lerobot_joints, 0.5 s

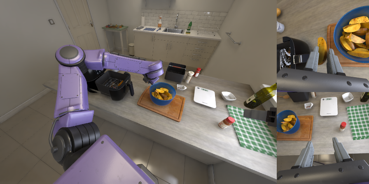R joints 106 63 108 125 58 99 12, 481 -167 371, 60 24 -76, 37 -93 0, 50. L joints 135 51 48 113 46 96 18, 554 313 238, 45 40 -80, -5 -88 -47, 25. Torso joints 827. Base. Head 38 46. Camera 113 50 644, 54 43 -72, 62 -78 0
{"right_j1.pos": 106.2, "right_j2.pos": 63.0, "right_j3.pos": 108.3, "right_j4.pos": 124.8, "right_j5.pos": 57.9, "right_j6.pos": 99.0, "right_j7.pos": 12.4, "right_grip.pos": 53, "left_j1.pos": 135.3, "left_j2.pos": 51.2, "left_j3.pos": 48.0, "left_j4.pos": 113.0, "left_j5.pos": 46.4, "left_j6.pos": 95.9, "left_j7.pos": 18.3, "left_grip.pos": 26, "t1.pos": 826.5, "forward.pos": 0.0, "left.pos": 0.0, "turn_left.pos": 0.0, "pan.pos": 38.3, "tilt.pos": 46.0}

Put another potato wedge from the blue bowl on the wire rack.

{"right_j1.pos": 106.2, "right_j2.pos": 63.1, "right_j3.pos": 108.3, "right_j4.pos": 124.8, "right_j5.pos": 57.9, "right_j6.pos": 99.0, "right_j7.pos": 12.4, "right_grip.pos": 53, "left_j1.pos": 136.6, "left_j2.pos": 55.6, "left_j3.pos": 48.6, "left_j4.pos": 117.3, "left_j5.pos": 42.2, "left_j6.pos": 101.7, "left_j7.pos": 37.6, "left_grip.pos": 23, "t1.pos": 826.5, "forward.pos": 0.0, "left.pos": 0.0, "turn_left.pos": 0.0, "pan.pos": 38.3, "tilt.pos": 46.0}
